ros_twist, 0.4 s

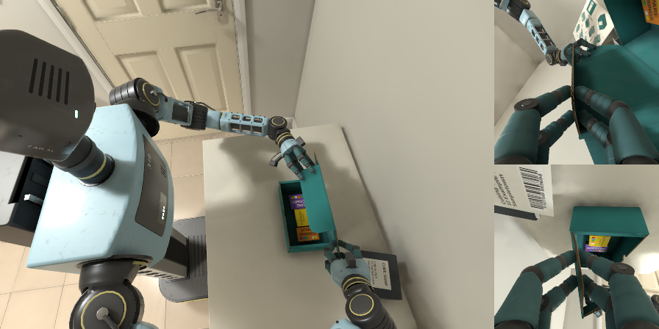R 547 -167 962, 16 64 -75, -99 11 -12, 0, tips 18 -6 130, 19 7 131, -19 9 132, -19 -4 130. L 513 59 990, 22 -96 18, 60 -1 -80, 0, tips 19 4 130, 19 -12 131, -19 -7 131, -19 9 132. Base. Camera 325 -246 1659, 2 48 -88, 99 -13 -6

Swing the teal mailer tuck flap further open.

right_twist: {linear: {x: 0.013, y: 0.002, z: 0.002}, angular: {x: 0.00, y: 0.16, z: -0.01}}
right_gripper: {position: 0.001}
right_thumb: {thumb_x: 0.000, thumb_y: 0.000, thumb_z: 0.000}
right_index: {index_x: 0.000, index_y: 0.000, index_z: 0.000}
right_middle: {middle_x: 0.000, middle_y: 0.000, middle_z: 0.000}
right_ring: {ring_x: 0.000, ring_y: 0.000, ring_z: 0.000}
left_twist: {linear: {x: -0.014, y: 0.162, z: 0.021}, angular: {x: 0.45, y: 0.27, z: -0.09}}
left_gripper: {position: 0.040}
left_thumb: {thumb_x: 0.000, thumb_y: 0.054, thumb_z: 0.003}
left_index: {index_x: 0.000, index_y: -0.052, index_z: 0.000}
left_middle: {middle_x: 0.000, middle_y: -0.059, middle_z: -0.001}
left_ring: {ring_x: 0.000, ring_y: 0.049, ring_z: 0.002}
cmd_vel: {linear: {x: 0.000, y: 0.000}, angular: {z: 0.000}}
